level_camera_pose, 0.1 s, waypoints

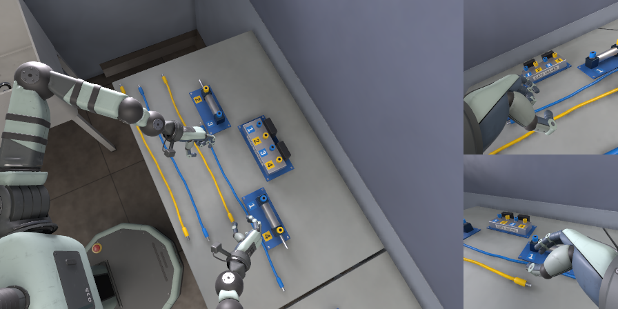R 75 910 84, -24 70 68, 93 -4 37, 29, tips 13 18 104, 20 60 105, 5 60 105, -8 34 56. L -49 912 305, 26 87 -41, -86 1 -51, 28, tips 13 -12 90, 13 -67 92, 5 -36 63, -8 -34 56. Base. Camera 1009, 4 95 31, 100 -5 0
R519727271476570568593496537029t500500500i500500500m500500500r500500500 L488728326526587459414501449028t500500500i500500500m500500500r500500500 B500500500

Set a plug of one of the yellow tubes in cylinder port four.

R519737272471571564590498543030r500500499 L488735326521590461411501454028t500501501 B500499500
